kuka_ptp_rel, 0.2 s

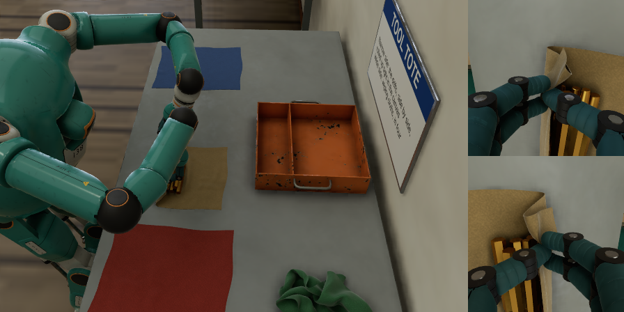R joints 90 46 -69 105 100 -95 -103, 380 -80 56, -32 -1 -95, -95 0 32, 0, tips 0 -4 142, 12 4 144, -12 4 145. L joints 89 47 -66 105 -80 95 77, 380 82 57, -32 -1 -95, 95 -1 -32, 0, tips 0 5 142, 12 -4 144, -12 -5 145. Torso joints 440. Base. Camera 617 -925 1022, -3 70 -71, 100 4 0

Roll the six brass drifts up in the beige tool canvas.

R: PTP_REL {A1 -0.13, A2 -1.10, A3 -0.05, A4 -4.00, A5 1.51, A6 -1.25, A7 -2.78}
L: PTP_REL {A1 0.17, A2 -1.17, A3 -0.25, A4 -3.73, A5 1.21, A6 1.22, A7 -2.21}
